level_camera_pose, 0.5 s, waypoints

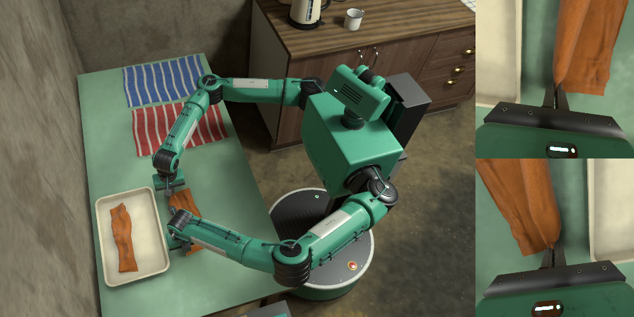R -230 1317 808, -2 100 -3, -95 -2 -30, 2. L -157 1316 580, -3 100 4, 95 2 30, 4. Base. Camera 2139, 2 80 60, 100 -2 0
R442829452498600497405498470002 L461829395497600504595502530004 B500500500

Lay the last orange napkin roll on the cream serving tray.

R445828453468594488410465472002 L464828396466594494589534529001
